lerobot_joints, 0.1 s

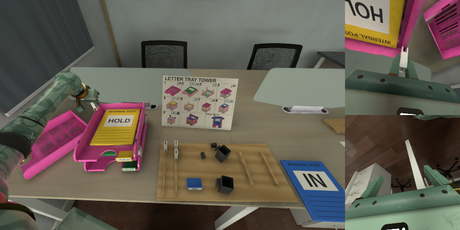R joints -45 -3 19 122 39 -59 -8, 169 -326 725, 41 0 -91, -2 100 -1, 110. L joints 34 54 -9 70 73 -87 35, 531 608 934, 41 16 -90, -37 93 0, 15. Torso joints 364. Base. Head 20 44. Camera 134 28 1405, 68 25 -69, 34 -94 0
{"right_j1.pos": -45.0, "right_j2.pos": -2.8, "right_j3.pos": 19.0, "right_j4.pos": 122.2, "right_j5.pos": 39.0, "right_j6.pos": -58.7, "right_j7.pos": -8.3, "right_grip.pos": 100, "left_j1.pos": 33.7, "left_j2.pos": 54.2, "left_j3.pos": -8.5, "left_j4.pos": 69.6, "left_j5.pos": 72.7, "left_j6.pos": -86.8, "left_j7.pos": 35.2, "left_grip.pos": 13, "t1.pos": 364.4, "forward.pos": 0.0, "left.pos": 0.0, "turn_left.pos": 0.0, "pan.pos": 20.0, "tilt.pos": 44.0}

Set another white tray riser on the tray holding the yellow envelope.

{"right_j1.pos": -45.0, "right_j2.pos": -2.8, "right_j3.pos": 19.0, "right_j4.pos": 122.2, "right_j5.pos": 39.0, "right_j6.pos": -58.7, "right_j7.pos": -8.3, "right_grip.pos": 100, "left_j1.pos": 32.9, "left_j2.pos": 54.0, "left_j3.pos": -8.3, "left_j4.pos": 69.5, "left_j5.pos": 71.9, "left_j6.pos": -85.2, "left_j7.pos": 34.6, "left_grip.pos": 0, "t1.pos": 364.4, "forward.pos": 0.1, "left.pos": 0.0, "turn_left.pos": 0.0, "pan.pos": 19.9, "tilt.pos": 44.1}
